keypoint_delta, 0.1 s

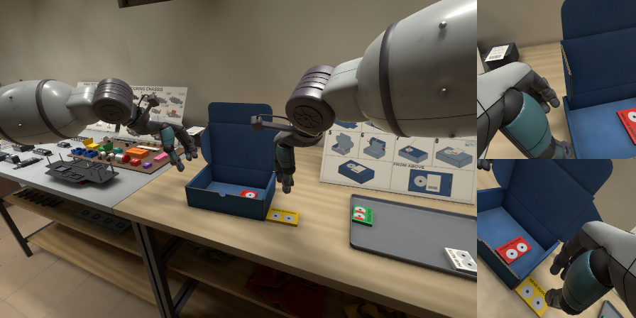R 105 302 491, -1 100 -1, 2 1 100, 27, tips 21 35 153, 30 81 155, 6 82 154. L -175 300 633, 37 92 -11, -22 -3 -98, 64, tips 21 -16 153, 30 -101 155, 6 -101 155. Base. Camera 1279, -2 43 90, 100 4 0

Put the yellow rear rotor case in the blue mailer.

R506500493493500495507500503t500498500i500502500m500501500 L500500500501500504499500495t500500500i500499500m500500500 B500500500
